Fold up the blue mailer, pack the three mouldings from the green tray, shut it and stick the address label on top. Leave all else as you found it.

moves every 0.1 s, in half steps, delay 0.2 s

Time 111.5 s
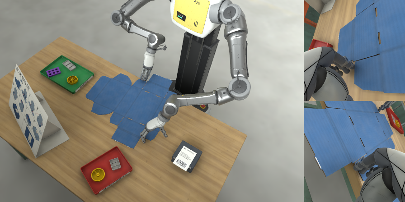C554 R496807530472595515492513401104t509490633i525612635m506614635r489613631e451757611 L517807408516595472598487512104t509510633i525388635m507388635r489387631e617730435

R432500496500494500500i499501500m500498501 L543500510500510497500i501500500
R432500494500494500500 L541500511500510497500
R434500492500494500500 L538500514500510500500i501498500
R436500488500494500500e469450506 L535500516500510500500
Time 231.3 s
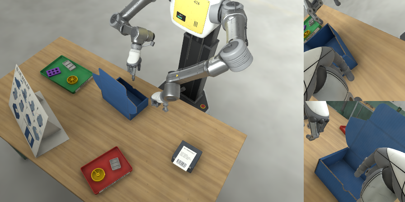C554 R486775495508599489463493407051t511505634i516597635m507547580r489544572e453759598 L526789444512598487568482429021t515475622i517423623m507453580r489456571e593669429

L500500500
R500496500 L501498502
R501488502e497488500 L502488503e497494500
R502472503e498472501 L502472503e496478501
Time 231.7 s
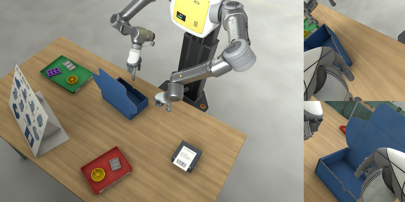C554 R486775495508599490463493407051t511505634i516597635m507547580r489544572e453759597 L527790444512598487568482429021t515475622i517423623m507453580r489456571e593670428

R502458503e499460498 L500458503e497466500
R501452502e498456497 L500452503e502462499
R501454502e498456497 L501452502e502464499
R501462502e501460502 L501462502e499468498
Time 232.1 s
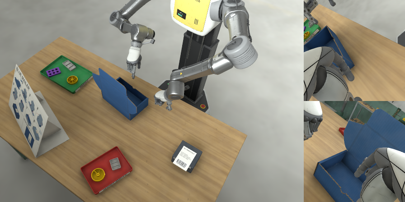C554 R486768495508599489464493407051t511505634i516597635m507547580r489544572e452751597 L527783444512598487568482429021t515475622i517423623m507453580r489456571e593662429

R501478502e502472503 L501478502e494482499
L502492503e494496499
hold
hold
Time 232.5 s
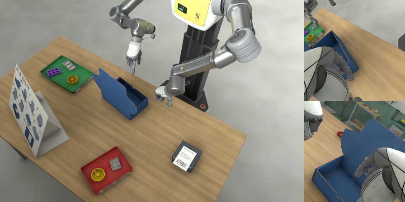C554 R486762495508599490464493407051t511505634i516597635m507547580r489544572e453745598 L527776444512598487568482429021t515475622i517423623m507453580r489456571e593656429

hold
hold
B499498503
B497491510
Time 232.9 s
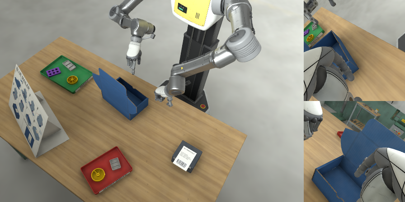C554 R486762495508599490463493407051t511505634i516597635m507547580r489544572e453746598 L527776444512598487568482429021t515475622i517423623m507453580r489456571e593656429

B493481521
L498496507 B490470532
B487461542
B485454550
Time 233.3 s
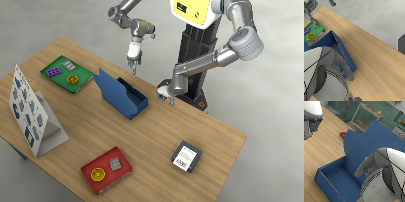C554 R487762496508599490469493405051t511505634i516597635m507547580r489544572e447746597 L531777447513598488572483433021t515475622i517423623m507453580r489456571e597656437

B483447557
B482442563
B481438567
B481437568
